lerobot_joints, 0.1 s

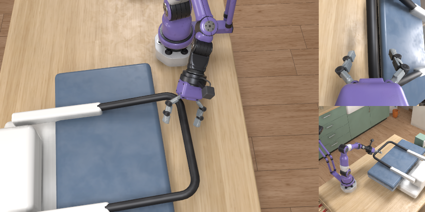R joints -15 3 125 27 10 164, 387 -15 167, 69 -28 -67, 9 -88 46, 82. Camera 887 -88 1095, -52 2 -86, 4 100 -1
{"j1.pos": -15.3, "j2.pos": 3.2, "j3.pos": 124.6, "j4.pos": 27.0, "j5.pos": 9.6, "j6.pos": 163.9, "grip.pos": 100}

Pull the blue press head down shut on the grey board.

{"j1.pos": -17.6, "j2.pos": -0.1, "j3.pos": 124.2, "j4.pos": 29.0, "j5.pos": 13.4, "j6.pos": 163.4, "grip.pos": 100}
